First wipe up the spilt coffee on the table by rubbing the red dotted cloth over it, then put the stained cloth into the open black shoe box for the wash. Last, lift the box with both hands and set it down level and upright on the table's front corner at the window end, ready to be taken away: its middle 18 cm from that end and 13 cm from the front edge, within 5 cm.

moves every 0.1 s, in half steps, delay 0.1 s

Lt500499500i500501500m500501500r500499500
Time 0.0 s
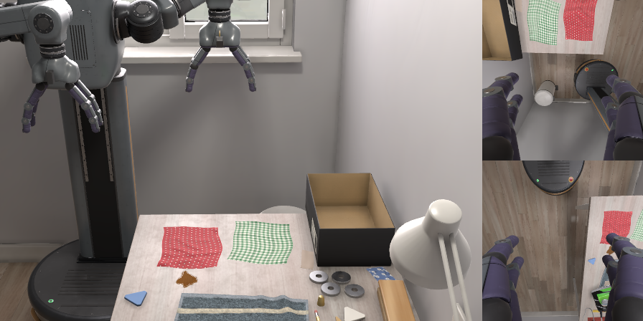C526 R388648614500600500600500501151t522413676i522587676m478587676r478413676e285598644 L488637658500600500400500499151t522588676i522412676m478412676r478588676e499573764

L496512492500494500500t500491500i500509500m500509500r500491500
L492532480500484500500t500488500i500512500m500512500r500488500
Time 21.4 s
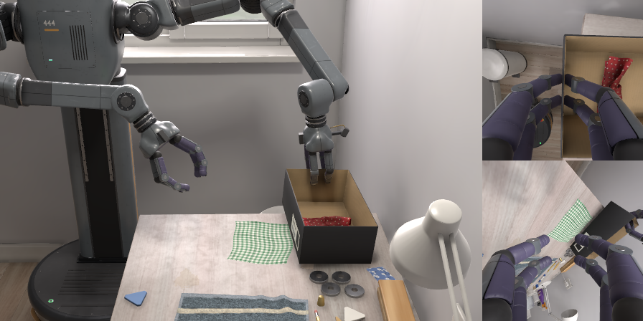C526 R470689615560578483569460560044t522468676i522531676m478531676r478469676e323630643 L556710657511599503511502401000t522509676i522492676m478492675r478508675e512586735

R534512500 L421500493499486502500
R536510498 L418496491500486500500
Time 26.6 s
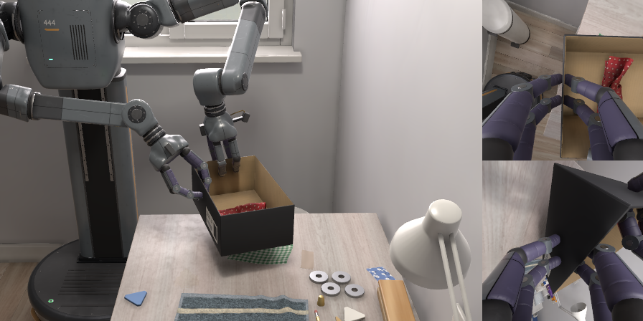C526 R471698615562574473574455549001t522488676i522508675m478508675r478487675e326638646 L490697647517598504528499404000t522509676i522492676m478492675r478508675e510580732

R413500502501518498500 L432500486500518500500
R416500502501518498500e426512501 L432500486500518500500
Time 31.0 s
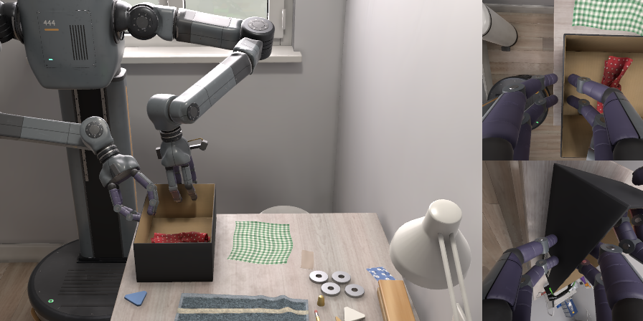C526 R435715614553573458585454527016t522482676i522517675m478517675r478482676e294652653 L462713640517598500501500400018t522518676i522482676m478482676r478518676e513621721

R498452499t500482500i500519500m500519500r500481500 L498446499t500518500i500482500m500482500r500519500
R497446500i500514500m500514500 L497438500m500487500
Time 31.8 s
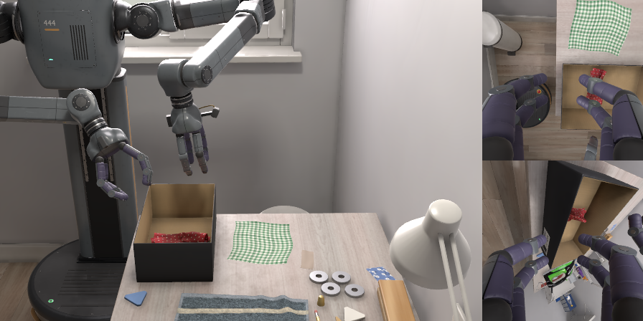C526 R427694614554573458584454527055t522463676i522537676m478537676r478463676e286643650 L472687640518598500501500400056t522538676i522463676m478462676r478537676e513594726

R442464498 L526474501
R458474497 L513490499
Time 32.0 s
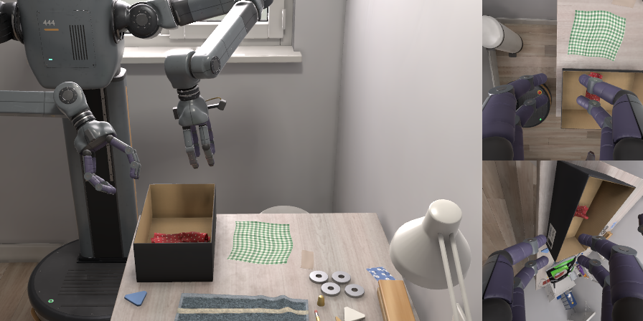C526 R420689614554573458584454527055t522463676i522537676m478537676r478463676e278640652 L476683641518598500501500400056t522538676i522463676m478462676r478537676e512586729

R477486498
hold
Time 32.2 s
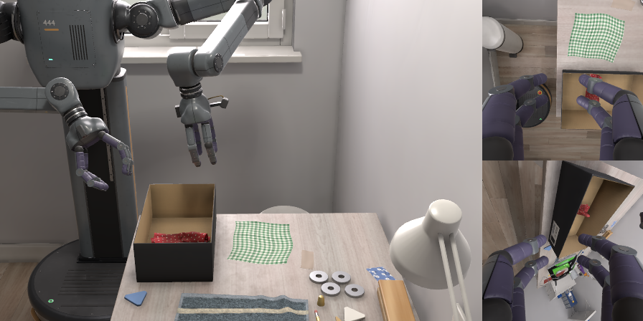C526 R416686614554573458584454527055t522463676i522537676m478537676r478463676e274638653 L477682640517598500501500400056t522538676i522463676m478462676r478537676e511584730

hold
R500500500
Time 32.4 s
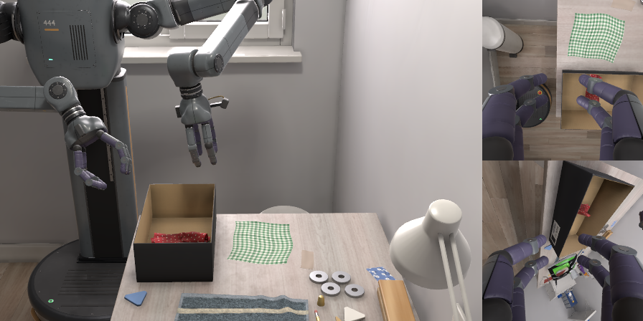C526 R415686614554573458584454527055t522463676i522537676m478537676r478463676e272638653 L477683640517598500501500400056t522538676i522463676m478462676r478537676e511584730

hold
hold
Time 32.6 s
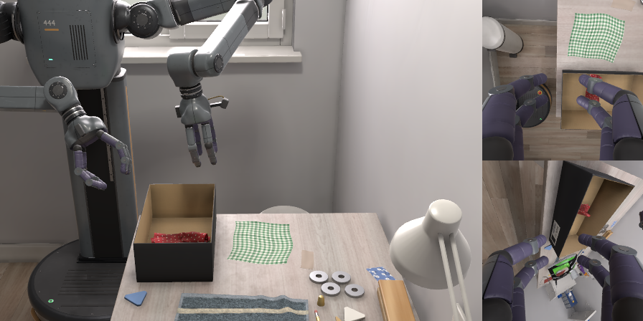C526 R415686614553573458584454527055t522463676i522537676m478537676r478463676e273638653 L477683640517598500501500400056t522538676i522463676m478462676r478537676e511584730

hold
hold
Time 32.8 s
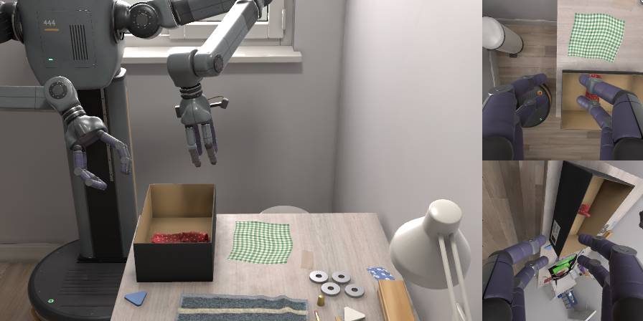C526 R415686614553573458585454527055t522463676i522537676m478537676r478463676e273638653 L477683640517598500501500400056t522538676i522463676m478462676r478537676e511584730

hold
hold
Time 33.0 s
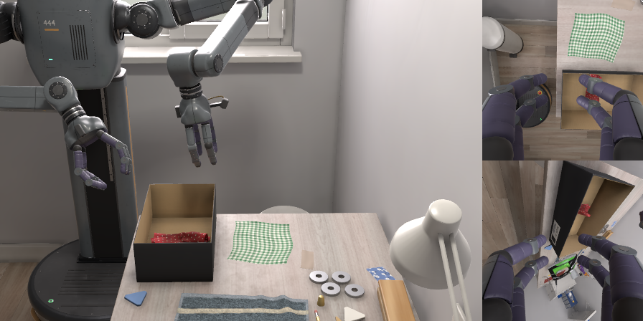C526 R415686614553573458585454527055t522463676i522537676m478537676r478463676e273638653 L476683640518598500501500400056t522538676i522463676m478462676r478537676e511584730

hold
hold
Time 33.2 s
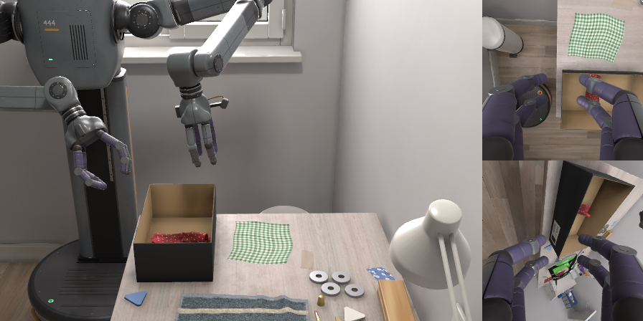C526 R415686614553573458585454527055t522463676i522537676m478537676r478463676e273638653 L476683640517598500501500400056t522538676i522463676m478462676r478537676e511584730

hold
hold
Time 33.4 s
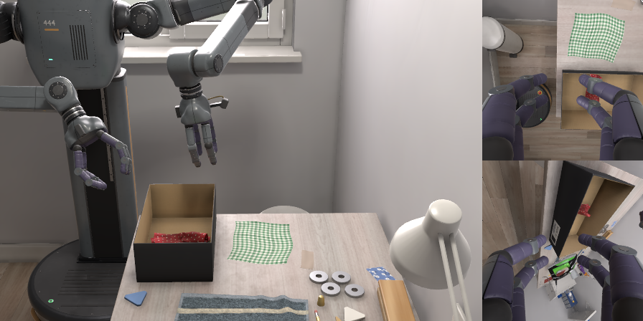C526 R415686614553573458585454527055t522463676i522537676m478537676r478463676e273638653 L476683640517598500501500400056t522538676i522463676m478462676r478537676e511584730

hold
hold
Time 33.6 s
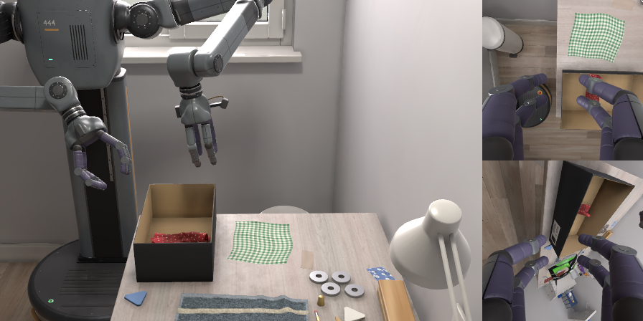C526 R415686614553573458585454527055t522463676i522537676m478537676r478463676e273638653 L476683640517598500501500400056t522538676i522463676m478462676r478537676e511584730

done
